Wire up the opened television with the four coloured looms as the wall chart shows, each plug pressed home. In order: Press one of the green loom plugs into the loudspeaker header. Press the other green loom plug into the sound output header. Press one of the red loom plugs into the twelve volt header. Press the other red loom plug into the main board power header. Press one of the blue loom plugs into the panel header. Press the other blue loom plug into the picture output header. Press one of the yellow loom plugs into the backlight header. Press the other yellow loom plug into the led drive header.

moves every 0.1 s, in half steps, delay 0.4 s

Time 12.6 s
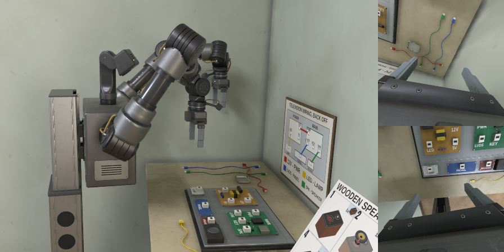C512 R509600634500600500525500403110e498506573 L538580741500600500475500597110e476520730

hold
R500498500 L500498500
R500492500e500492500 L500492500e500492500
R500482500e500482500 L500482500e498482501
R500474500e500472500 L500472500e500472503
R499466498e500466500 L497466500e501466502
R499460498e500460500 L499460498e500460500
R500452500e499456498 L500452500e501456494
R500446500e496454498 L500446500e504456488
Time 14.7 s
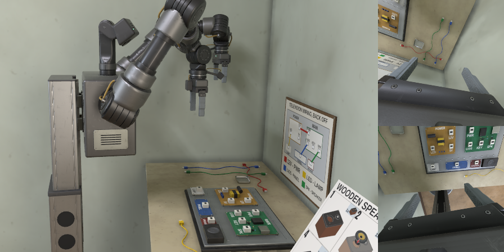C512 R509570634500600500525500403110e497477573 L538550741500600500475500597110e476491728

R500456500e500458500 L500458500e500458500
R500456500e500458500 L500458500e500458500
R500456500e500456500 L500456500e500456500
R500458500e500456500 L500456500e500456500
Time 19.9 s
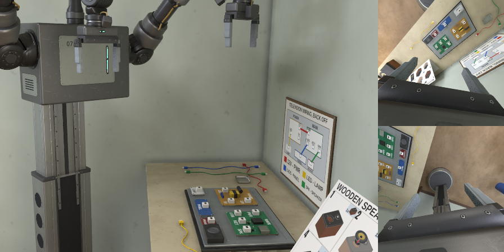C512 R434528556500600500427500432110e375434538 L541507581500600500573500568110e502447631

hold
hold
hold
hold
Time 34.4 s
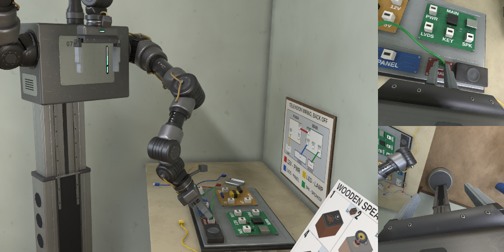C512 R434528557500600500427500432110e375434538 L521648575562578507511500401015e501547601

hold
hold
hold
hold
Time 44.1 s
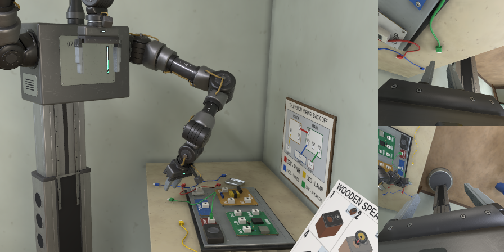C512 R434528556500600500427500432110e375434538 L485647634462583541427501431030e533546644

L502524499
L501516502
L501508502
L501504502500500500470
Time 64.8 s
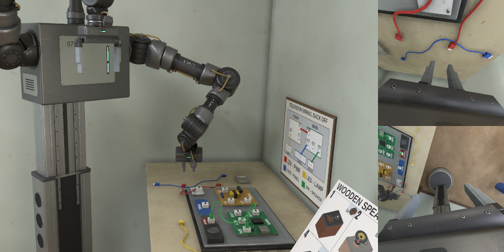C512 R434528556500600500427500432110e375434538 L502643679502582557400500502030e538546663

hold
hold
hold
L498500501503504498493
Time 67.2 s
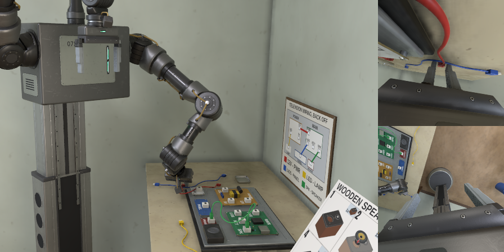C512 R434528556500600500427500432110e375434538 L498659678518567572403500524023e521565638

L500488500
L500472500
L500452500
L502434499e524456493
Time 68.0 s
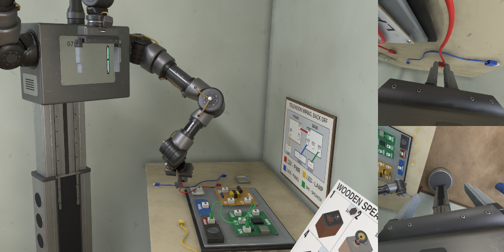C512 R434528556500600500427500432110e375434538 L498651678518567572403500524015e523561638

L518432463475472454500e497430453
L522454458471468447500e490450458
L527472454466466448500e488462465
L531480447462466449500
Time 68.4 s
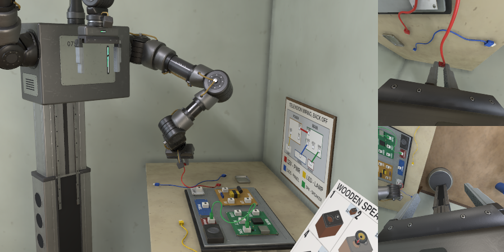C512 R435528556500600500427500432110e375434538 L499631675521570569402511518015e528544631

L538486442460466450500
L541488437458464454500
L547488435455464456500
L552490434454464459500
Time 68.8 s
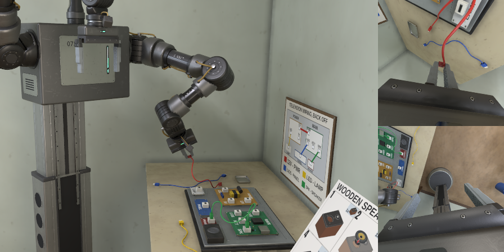C512 R434528556500600500427500432110e375434538 L504622666532575558412547488015e527532623

L557492435451464461500
L562492435450464464500
L567494439448464468500
L572496440447462469500e515476521
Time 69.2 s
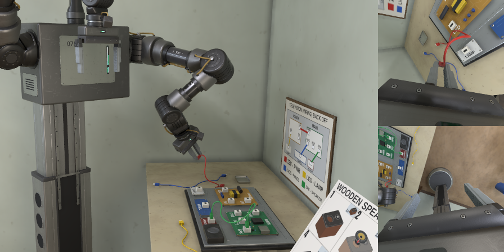C512 R434528556500600500427500432110e375434538 L514619652545578544440563450015e526525619

L577500443443464471500e521480529
L579506449444466476500e525486539
L584514453446466479500e532502556
L585528458449470482500e531522566
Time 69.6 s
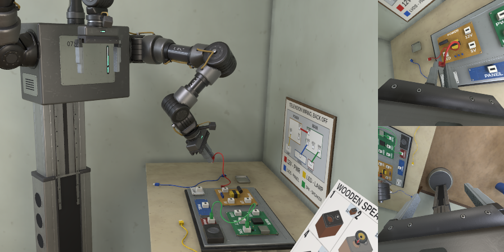C512 R434528556500600500427500432110e375434538 L528617638555579529474548416015e528520621

L580550464465480488500e531544569
L568568472482492495500e521566568
L549576483e511578561
L528572490497502500500e500576546
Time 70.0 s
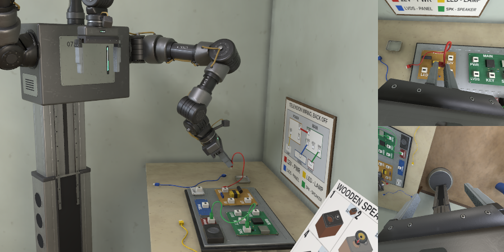C512 R434528556500600500427500432110e375434538 L543619628562577515502518402015e533517629

L512560496e497562534
L503548500e495550528
L498532501e497532519
L498518501e496522512
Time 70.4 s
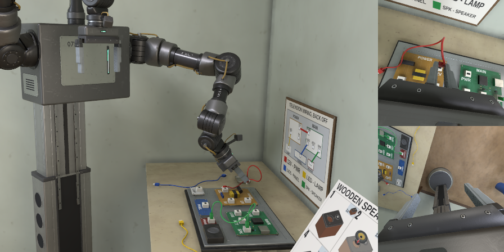C512 R435528556500600500427500432110e375434538 L558634622565575509513500401015e538529643

L498510501e499512508
hold
hold
hold
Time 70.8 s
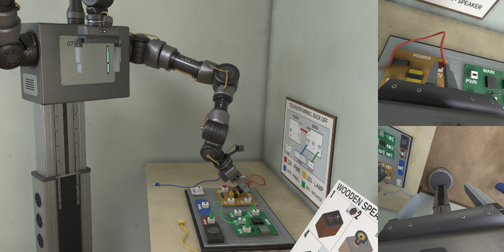C512 R434528556500600500427500432110e375434538 L559642621565575508512500401015e537540648

hold
hold
hold
hold
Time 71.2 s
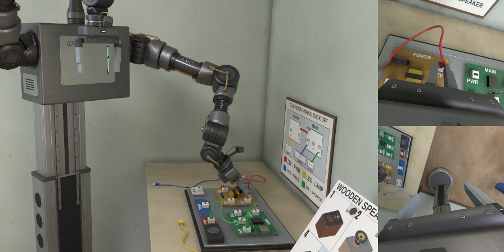C512 R435528556500600500427500432110e375434538 L559643622565575508512500401015e537541649

hold
hold
hold
L499504498
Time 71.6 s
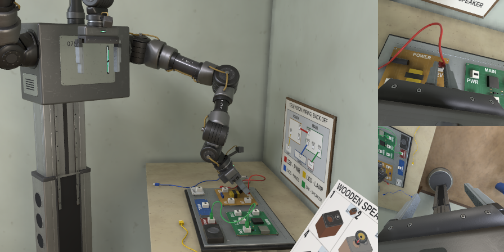C512 R434528556500600500427500432110e375434538 L559643622565575508511500401015e537541649

L499510498e496514505
L500514500e495520511
L500514503e496520512
L500510500
L500508500
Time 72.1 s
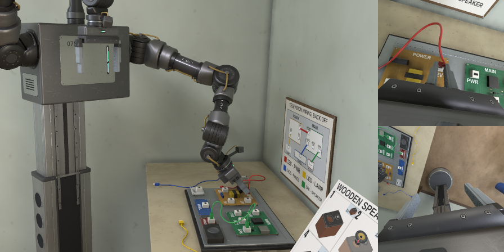C512 R434528556500600500427500432110e375434538 L559644622565575507511500401015e536542649

L500506500
hold
L500504500500500500500
hold
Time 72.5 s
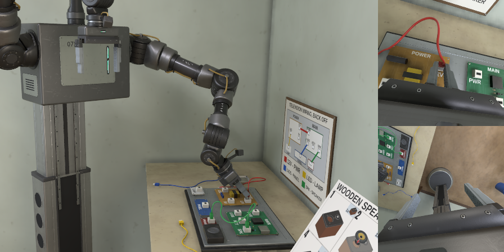C512 R434528556500600500427500432110e375434538 L559646621565575508512500401015e536545651

hold
L500504500
hold
L500510500
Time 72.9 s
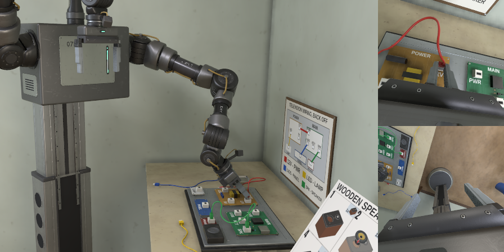C512 R434528556500600500427500432110e375434538 L559647621566575508512500401015e536546651

L500516500
L500520500
L500520500
hold
L500512500
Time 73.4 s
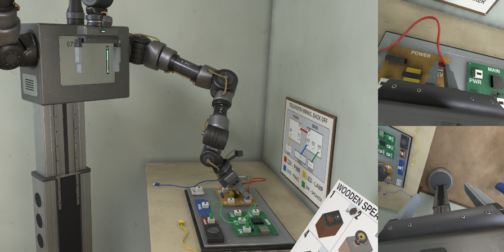C512 R434528556500600500427500432110e375434538 L559647621566575508512500401015e535546651

hold
hold
L501508502
L501502502
L500500500
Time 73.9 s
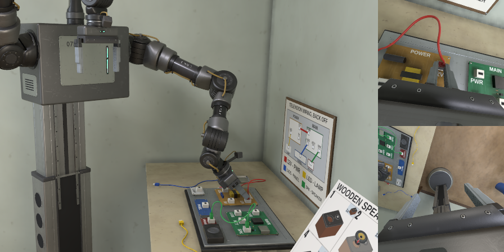C512 R434528557500600500427500432110e375434538 L559648621567574508512500401015e535547650

L500498500
hold
hold
L500498500502500499515
hold
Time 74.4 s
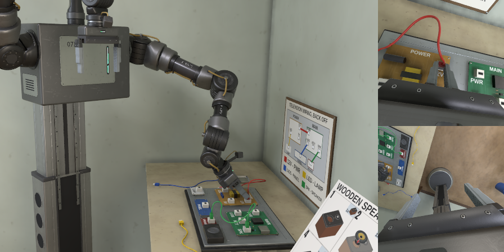C512 R435528556500600500427500432110e375434538 L559648621566575507511500401015e535547651

hold
hold
L494490499
L487474499
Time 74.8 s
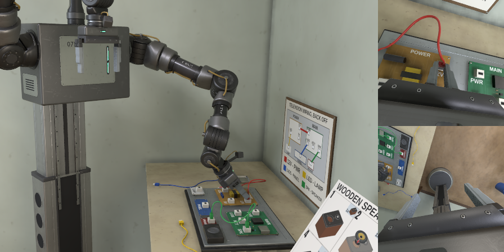C512 R434528556500600500427500432110e375434538 L559648621566575508511500401020e535547651

L476458504503502505500
L467450516509504513500
L468454527516506523500
L475466537523510533500
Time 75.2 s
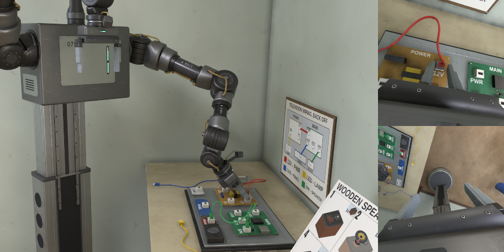C512 R434528556500600500427500432110e375434538 L559647621566575508512500401030e535546650

L478480542526514540500
L480488548525516543500
L482492554522516546500
L481494560520518547500e511470551
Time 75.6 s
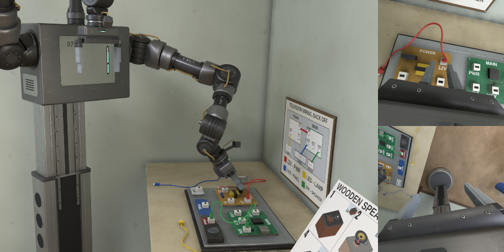C512 R434528556500600500427500432110e375434538 L553638624559580511508507401030e538540653

L480498563519518548500e508476546
L483502566516518547500e505486545
L484506565512518548500e503494542
L485508566510518549500
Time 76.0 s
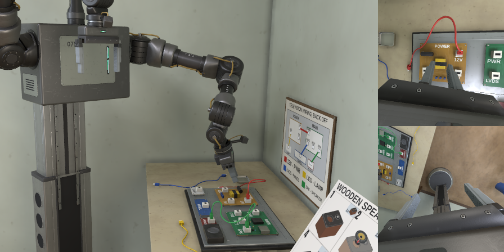C512 R435528556500600500427500432110e375434538 L549634634534592521492525403030e542533663

L487510565509518548500
L488514562506518547500
L488514560504518548500
L489516557503516549500
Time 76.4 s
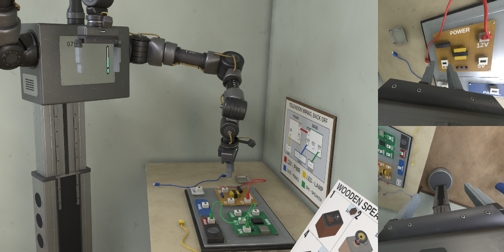C512 R434528556500600500427500432110e375434538 L545635648505596529469529409030e543529673

L491518550500514546500
L493520546499512540500
L493522539497508527500
L495524528498504514500
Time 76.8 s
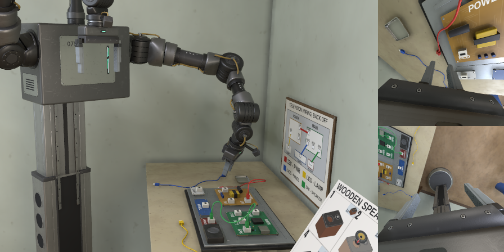C512 R434528556500600500427500432110e375434538 L542637662475590535448518416030e542531676

L497520517
L499510508
hold
hold
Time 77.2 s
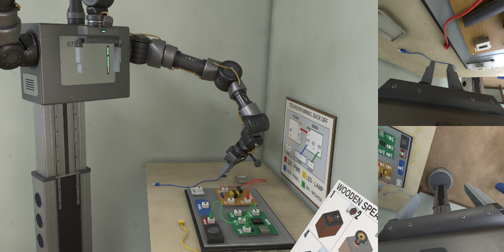C512 R435528556500600500427500432110e375434538 L540642671454580537439501421030e541539670

hold
L504498495498496494496
L510500490495490489500
L527504479490478482500
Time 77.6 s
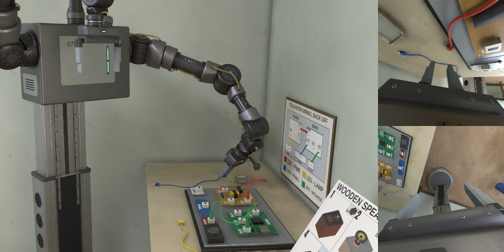C512 R434528556500600500427500432110e375434538 L540645674452580537438499421030e540542670

L541512469486470480500
L543520467490478485500
L533526474495492493500
L522526480
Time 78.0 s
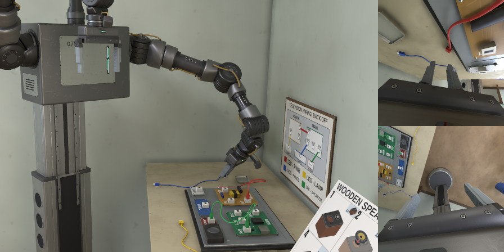C512 R434528556500600500427500432110e375434538 L542645672455583533442501418026e540540672

L514526488
L508520494
L502514499
hold
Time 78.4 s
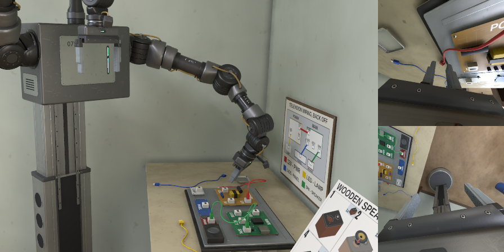C512 R435528557500600500427500432110e375434538 L550649666459588522453500412026e540542672

L500504500500500500474
hold
hold
hold
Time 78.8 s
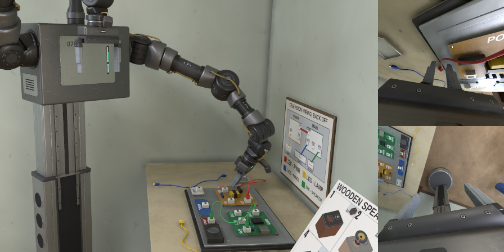C512 R434528556500600500427500432110e375434538 L551653665459588522453500412026e538547666

hold
hold
L500498503
L498488504
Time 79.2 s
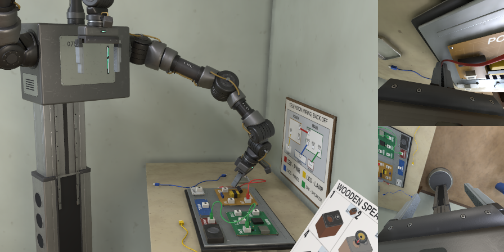C512 R435528556500600500427500432110e375434538 L551653665459588522453500412003e537548666

L499478508501504502500
L495476518502508503500
L492482527503512505500
L491496533503514505500
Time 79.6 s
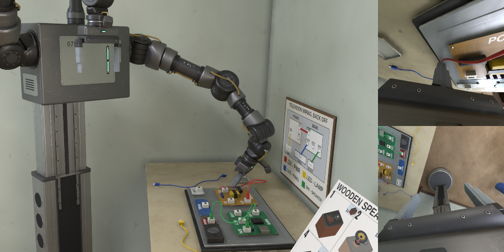C512 R434528556500600500427500432110e375434538 L551653665459588522453500412000e537548666

L491510533505514507500
L492520527503510505500
L496520515502506503528
L497514510501504502500
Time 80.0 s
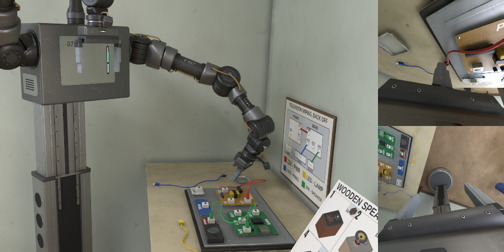C512 R434528556500600500427500432110e375434538 L550649670458587526448500415000e539544669

hold
L500502500
hold
hold
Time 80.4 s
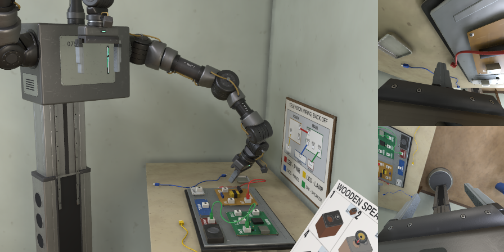C512 R435528556500600500427500432110e375434538 L549653675457585531442501419000e538547668

L500498500
L498490501
L494478502
L476466512501502502503
L460458523501504502500
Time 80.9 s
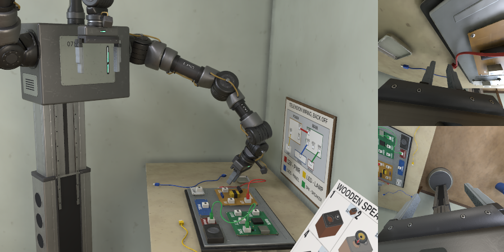C512 R434528556500600500427500432110e375434538 L549653675457585531441500419028e537548667

L457468523501504502500
L464486518
L473498514501502502500
L481500511
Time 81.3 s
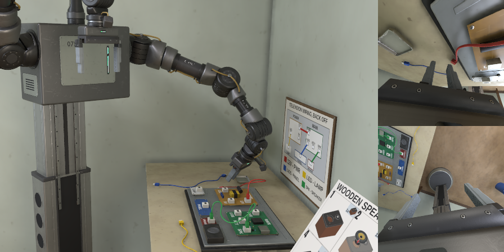C512 R435528556500600500427500432110e375434538 L547649676457585532441501419028e539543672

hold
L496500501
hold
hold
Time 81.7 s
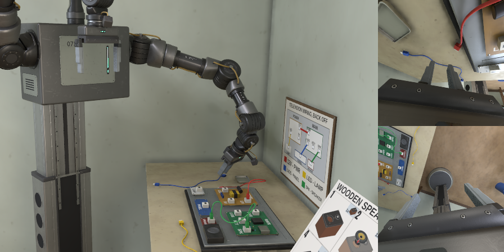C512 R434528557500600500427500432110e375434538 L539645680458584533439501421031e541538682

L503500500495500503492
L503500498489498505500
L504502495479496508500
L506506491471494511500
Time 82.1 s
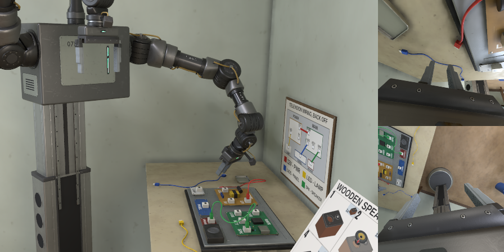C512 R435528556500600500427500432110e375434538 L538645680458584533439501421031e540538683

L508508490466492511500
L508508487464492511500
L509512481464492511500
L510516479467492509500
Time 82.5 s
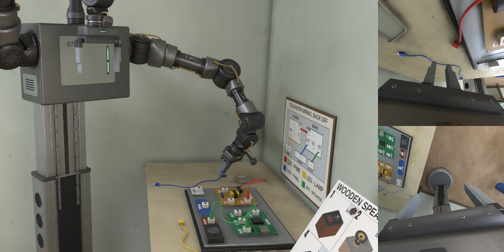C512 R435528556500600500427500432110e375434538 L538645680454585526440492420023e540537686

L509522474479496505500
L505526472
L500528476499500498500
L496526483
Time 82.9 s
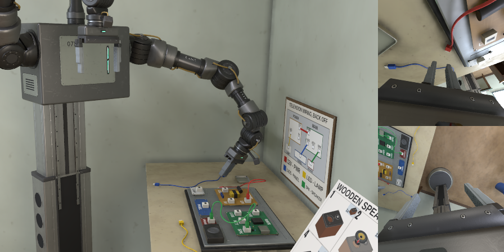C512 R434528557500600500427500432110e375434538 L540647677446584501446466423023e539540691

L493522490
L494516495
L494512499
L494508499
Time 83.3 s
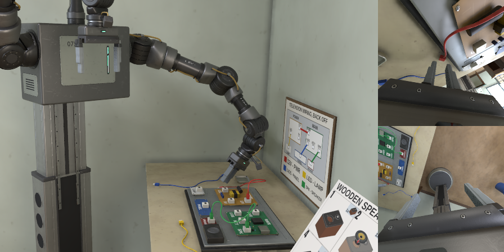C512 R435528556500600500427500432110e375434538 L541652672444583492448458425023e538545687

L496504498
hold
L498500501
L498500501500500500477
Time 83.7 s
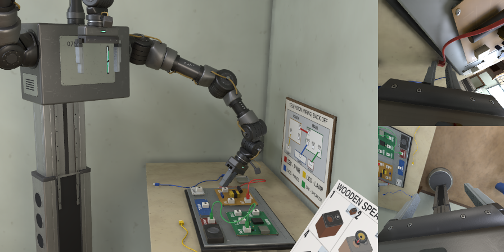C512 R434528556500600500427500432110e375434538 L540657670445583492448458425023e537548685

hold
L500500500
hold
hold
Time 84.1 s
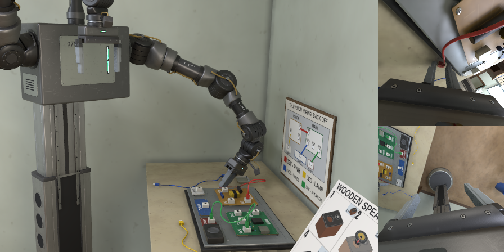C512 R434528556500600500427500432110e375434538 L540657670445583492448459425023e537549685

hold
L500488500
L500472500
L500450500
L499432498
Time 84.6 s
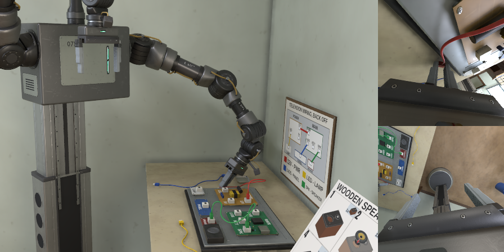C512 R434528556500600500427500432110e375434538 L539657670445583492448459425015e537549685

L498410490500498500500
L496400483502496496500
L494414470509490484500
L493438456514484471500
